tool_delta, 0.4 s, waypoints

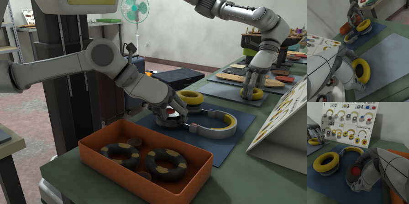R 40 276 563, 31 87 39, 81 -2 -59, 69, tips 12 9 134, 26 92 135, 7 95 135, -11 47 60. L 350 285 754, 0 100 0, 61 0 80, 83, tips 11 -1 133, 26 -100 135, 7 -101 135, -10 -44 71. Base. Camera 310, 0 39 92, 100 0 0

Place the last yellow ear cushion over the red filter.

R500500501500500500485t498518499i499492500m500490499r500499500 L500500500500500500481t500480501i499508502m500510500r500500495 B500500500
